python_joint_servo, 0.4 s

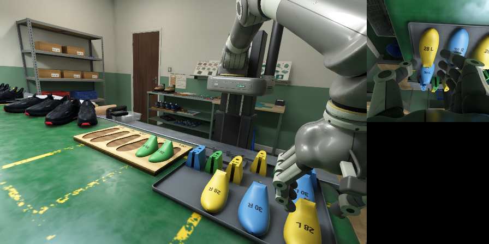R joints -26 70 18 54 -34 88 98, 576 404 104, -31 -3 -95, 8 -100 0, 53, tips 0 -39 176, 30 37 178, 0 37 178, -30 37 178. Torso joints 852. Base. Camera 966 358 317, -78 -57 -26, -60 80 7
arm.servo_j([-0.457, 1.217, 0.316, 0.937, -0.592, 1.531, 1.711])
arm.gripper.move(0.053)
arm.move_thumb(0.000, -0.039, 0.176)
arm.move_index(0.030, 0.037, 0.178)
arm.move_middle(0.000, 0.037, 0.178)
arm.move_ring(-0.030, 0.037, 0.178)
torso.move(0.852)
base.move(0.000, 0.000, 0.000)

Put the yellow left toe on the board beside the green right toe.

arm.servo_j([-0.451, 1.268, 0.336, 0.995, -0.581, 1.403, 1.773])
arm.gripper.move(0.064)
arm.move_thumb(0.000, -0.044, 0.176)
arm.move_index(0.030, 0.043, 0.178)
arm.move_middle(0.000, 0.042, 0.178)
arm.move_ring(-0.030, 0.042, 0.178)
torso.move(0.853)
